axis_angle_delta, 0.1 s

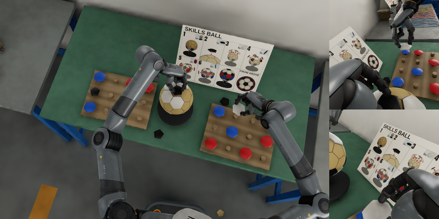R 614 -200 991, -15 39 -91, 93 37 0, 20, tips 16 22 123, 26 72 125, 6 45 64, -14 43 57. L 644 83 1045, -40 -16 -90, -46 89 5, 11, tips 16 -27 123, 25 -65 125, 6 -44 67, -13 -40 59. Base. Camera 103 66 2334, 32 4 -95, 13 -99 0

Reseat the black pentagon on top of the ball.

right position: 0.1 0.0 0.0; gripper: 0.5; thumb: 0.1 0.7 -0.1; index: 0.0 -0.6 -0.1; middle: 0.0 0.0 0.0; ring: 0.0 0.0 0.0
left position: 0.1 0.0 0.1; rotation: 0.20 0.00 -0.98 0.1; gripper: 0.0; thumb: 0.1 -0.7 -0.2; index: 0.0 0.6 -0.2; middle: 0.0 0.0 -0.3; ring: 0.0 -0.1 -0.2
base: 0.0 0.0 0.0
